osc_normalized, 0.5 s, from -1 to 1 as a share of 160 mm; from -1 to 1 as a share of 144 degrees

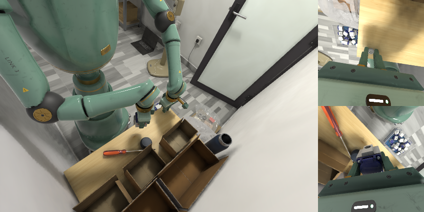R 399 -114 866, 0 0 -100, -56 83 0, 51. L 470 71 770, 0 0 -100, -42 -91 0, 16. Base. Camera 504 -407 1461, -9 57 -82, 88 43 20

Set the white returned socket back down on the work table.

[0.001, -0.003, -0.004, -0.001, -0.001, 0.002, 0.25, 0.006, -0.001, 0.001, -0.004, 0.001, -0.001, 0.45, 0.000, 0.000, 0.000]
